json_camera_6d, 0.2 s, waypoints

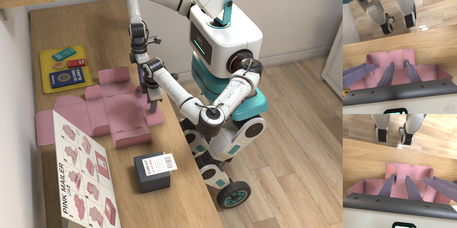R -123 -127 1695, 6 84 55, 28 51 -81, 40. L -84 -35 1606, -7 52 85, 28 83 -48, 40. Base. Camera 1199, 1 -70 -72
{"right": {"position": [-0.123, -0.127, 1.695], "rotation": [0.957, -0.203, 0.205, 0.282, 0.510, -0.813], "gripper": 0.040}, "left": {"position": [-0.084, -0.035, 1.606], "rotation": [0.958, -0.200, 0.205, 0.277, 0.830, -0.484], "gripper": 0.040}, "base": [0.000, 0.000, 0.000]}

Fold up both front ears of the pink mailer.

{"right": {"position": [-0.120, -0.096, 1.711], "rotation": [0.957, -0.198, 0.210, 0.279, 0.441, -0.853], "gripper": 0.040}, "left": {"position": [-0.088, -0.020, 1.638], "rotation": [0.958, -0.200, 0.204, 0.270, 0.872, -0.409], "gripper": 0.040}, "base": [0.000, 0.000, 0.000]}
